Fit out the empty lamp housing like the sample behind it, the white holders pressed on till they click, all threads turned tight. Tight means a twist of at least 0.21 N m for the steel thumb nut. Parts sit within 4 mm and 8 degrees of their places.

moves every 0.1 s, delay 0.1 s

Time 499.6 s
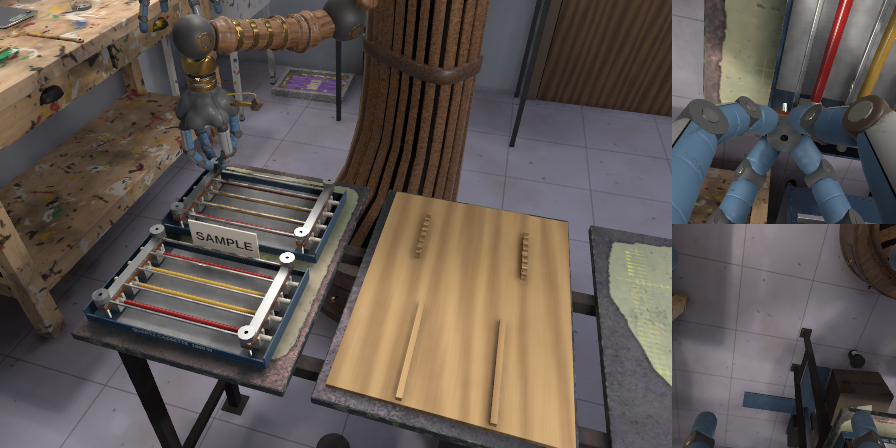C541 R396622612500600500563500423195t500390679i609500679m500609679r391500679e409565714 L433665502500600500564500423019t500519678i519499678m499480679r480501678e507610574

L501498499500510501500t499478487i468510478m509534476r533488477e499499498
L501498499500512500500t499478487
L501498499500513500500t499478487i468511478m510534476
L501498499500513500500t499478487
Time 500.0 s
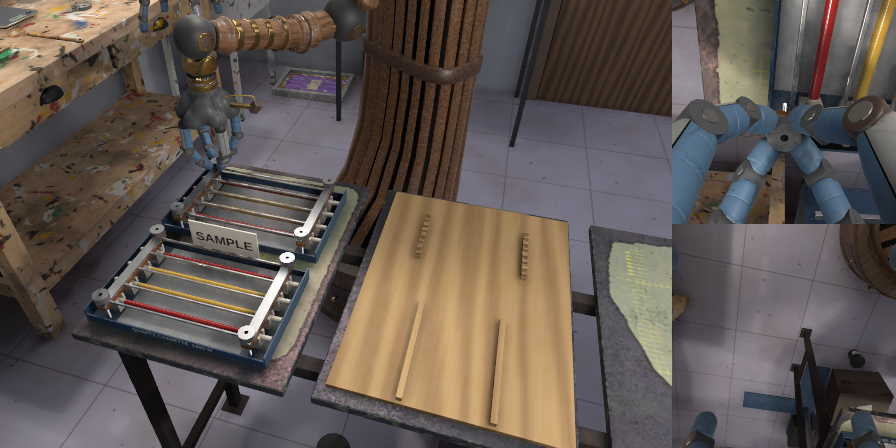C541 R396622612500600500563500423195t500390679i609500679m500609679r391500679e409564714 L433665502500600500554500416019t500519678i519498678m498480679r480501678e507610574

L501498499500512500500t499478487
Lt499478487m511534476r533487477
Lt499478486i468512477
Lt499478486
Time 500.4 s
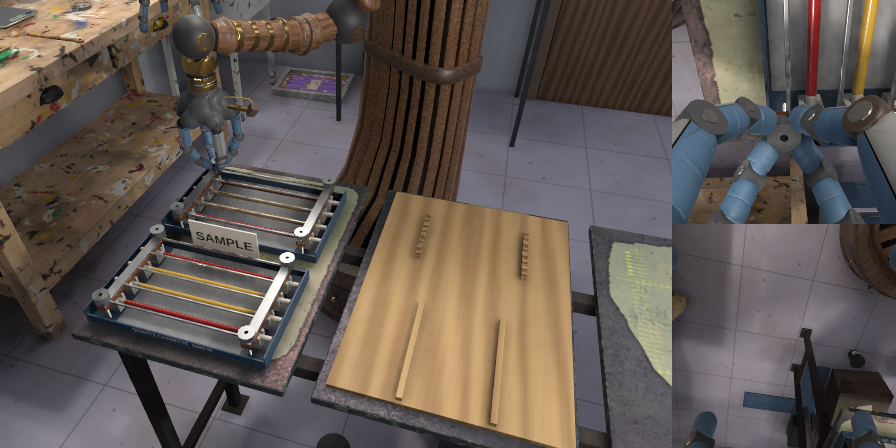C541 R396622612500600500563500423195t500390679i609500679m500609679r391500679e409564714 L433665502500600500544500410019t500519678i519498678m498480679r480501678e508611572

Lt499478486i468513477r533486476
L501498499500504501500t499478486
L501498499500508501500t499478486
L501498499500512500500t499478486m512535475
L501498499500515500500t498478486
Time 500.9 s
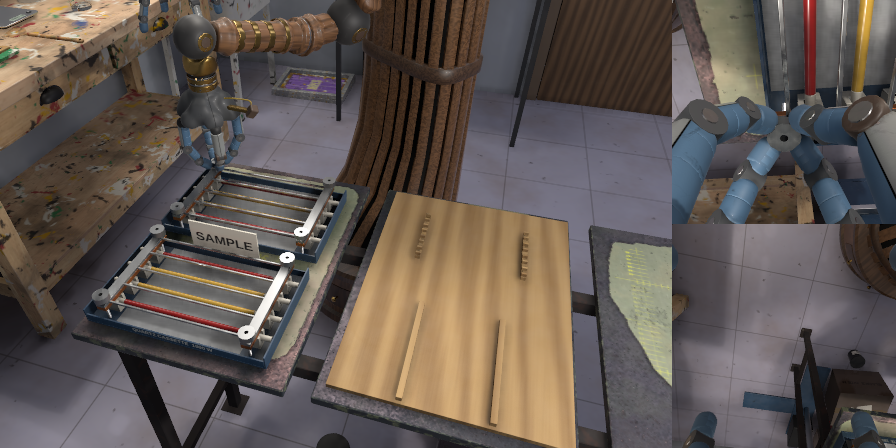C541 R396622612500600500563500423195t500390679i609500679m500609679r391500679e409564714 L433665502500600500537500407019t500519678i519498678m498480679r480501678e509612571

L501498499500515500500t498478486i468514477r533485476
L501498499500510500500t498478486
Lt498478486
Lt498478486m513535475
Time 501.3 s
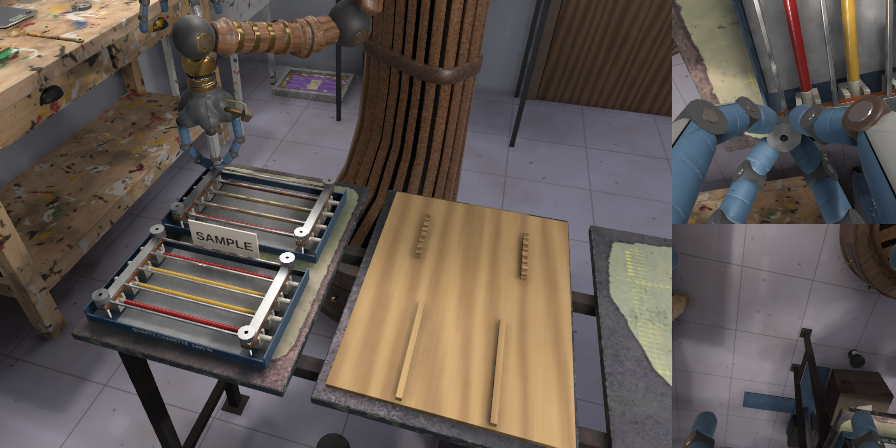C541 R396622612500600500563500423195t500390679i609500679m500609679r391500679e409564714 L433665502501600501526500403019t500519678i519498678m498480679r480501678e510612570

Lt498478486i468515477
L501498499499503501500t498478486r533484476
L501498499499507501500t498478486e498499501
L501498499500511500500t498479486
L501498499500513500500t498479486
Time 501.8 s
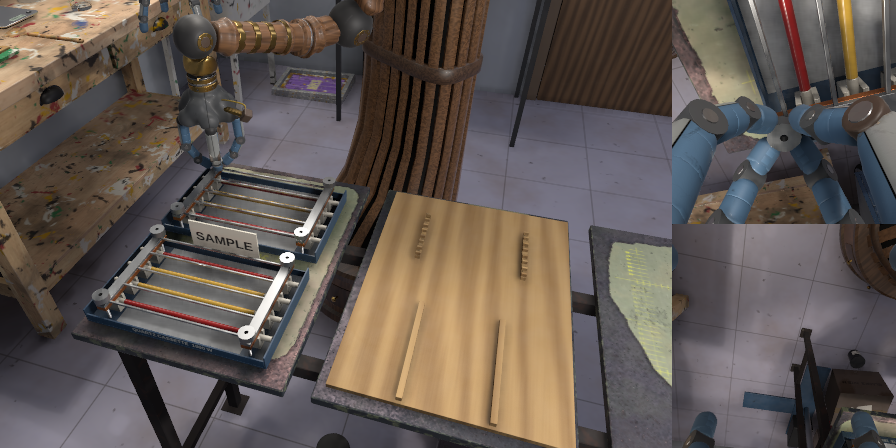C541 R396622612500600500563500423195t500390679i609500679m500609679r391500679e409565714 L433665502500600500521500402020t500519678i519498678m498480679r480501678e510613570

L501498499500513500500t498478487m514535475
L501498499500513500500t498479487i468516477
L501498499500513500500t498478487r533483477
L501498499500509501500t498478487
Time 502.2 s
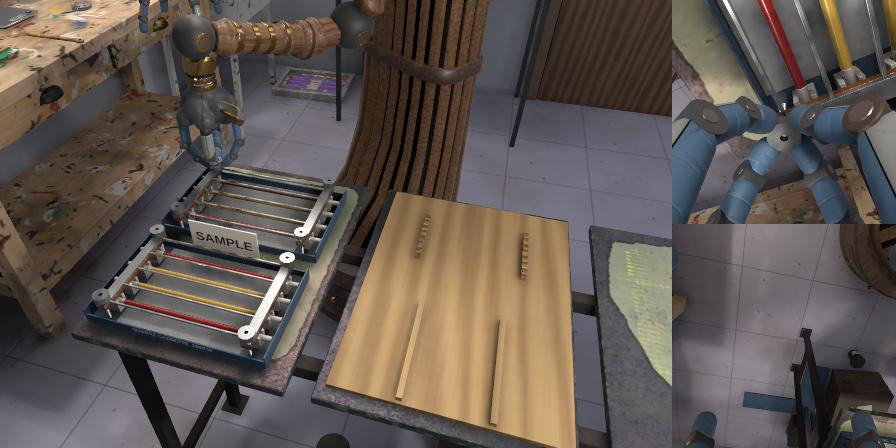C541 R396622612500600500563500423195t500390679i609500679m500609679r391500679e409565714 L433665502501600500506500400020t500519678i519498678m498480679r480501678e511613569

Lt498478487
Lt498478487
Lt498478487i468517477m515535475
L501498499500504500500t498478487
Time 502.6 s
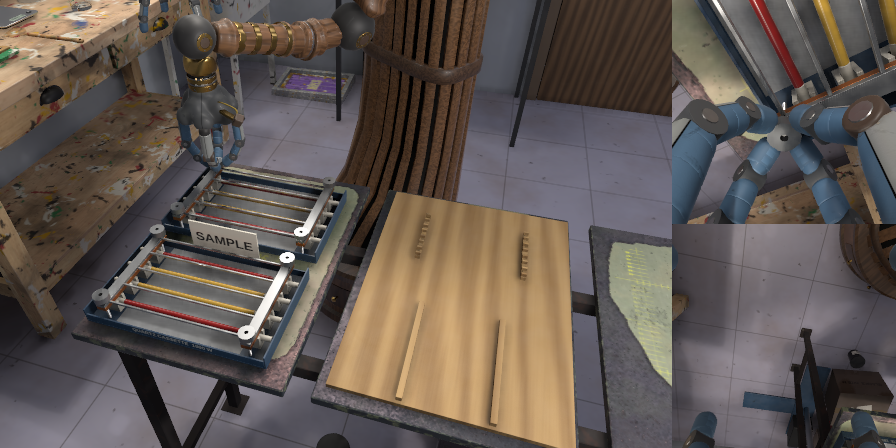C541 R396622612500600500563500423195t500390679i609500679m500609679r391500679e409565714 L433665502500600500502500400020t500520678i519498678m498480679r480500679e512613568

L501498499500509500500t498478487
L501498499500514500500t498478486r533483476
L501498499500516500500t498478486
L501498499500515500500t498478486
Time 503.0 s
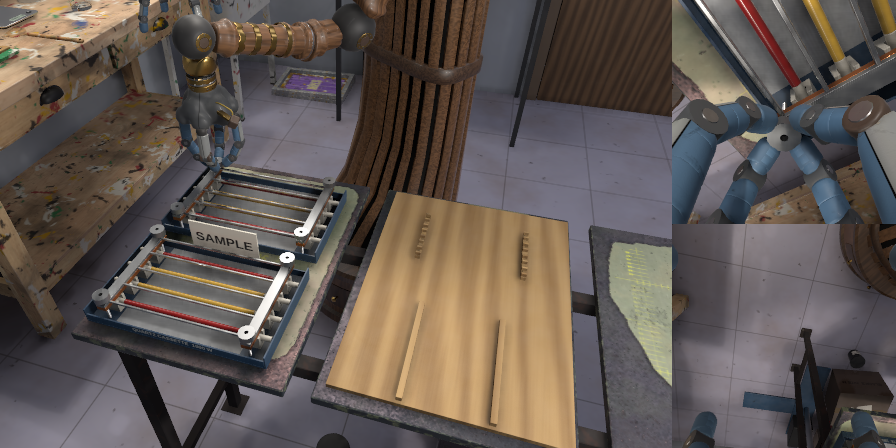C541 R396622612500600500563500423195t500390679i609500679m500609679r391500679e409565714 L433665502500600500490500400020t500520678i519498678m498480679r480500679e512614567

L501498499500511501500t498478486
Lt498478486i468518476m516535474
Lt498478486
Lt498478486
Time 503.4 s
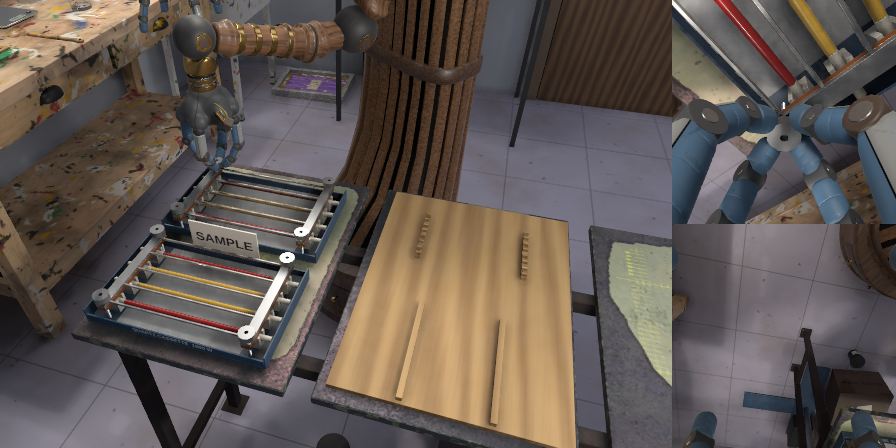C541 R396622612500600500563500423195t500390679i609500679m500609679r391500679e409565714 L433665502500600500481500402020t500520678i519499678m498480679r480500679e513614566

Lt498478486
L501498500500507500500t498478486
L501498500500512500500t498478486m516535474e497499500
L501498499500513500500t498478486
L501498499500512500500t498478486m517535474
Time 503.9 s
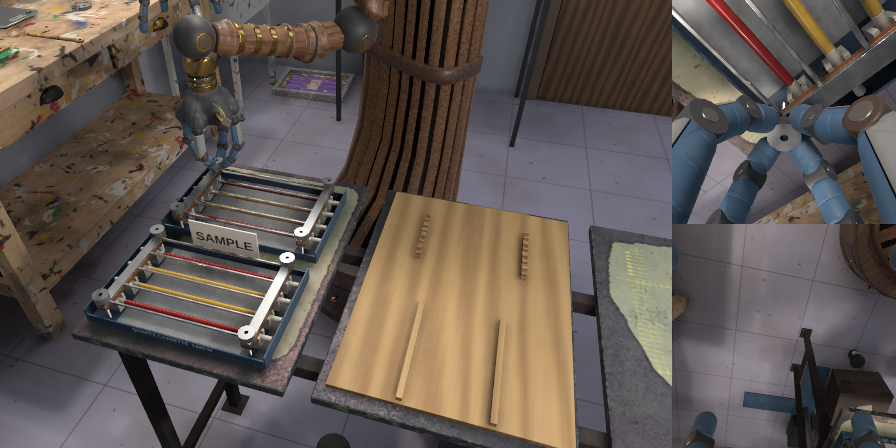C541 R396622612500600500563500423195t500390679i609500679m500609679r391500679e409565714 L433665502500600500475500403020t500520678i519499678m498480679r480500679e513614566

L501498500500509500500t498478486
Lt498478486
Lt497478486
Lt497478486
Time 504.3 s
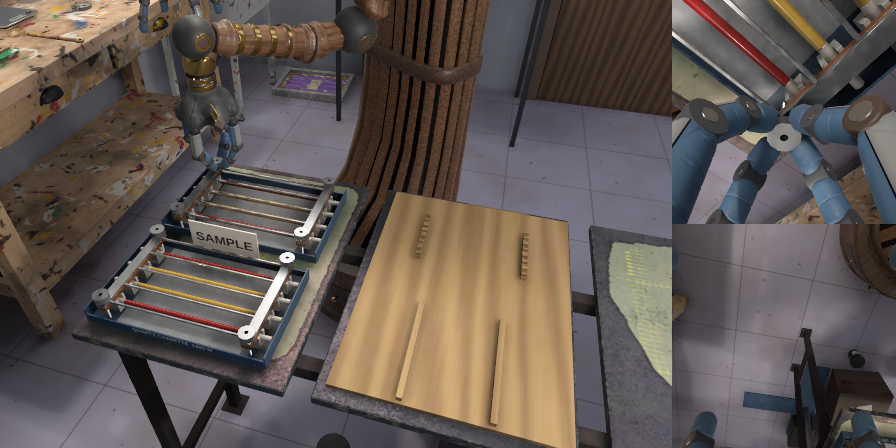C541 R396622612500600500563500423195t500390679i609500679m500609679r391500679e409565714 L433665502500600501467501406020t500520678i519499678m498480679r480500679e513615565

L501498499500504501500t497478486
L501498499500508501500t497478486
L501498500499511500500t497478486
L501498500500512500500t497478486
L501498499500512500500t497478486
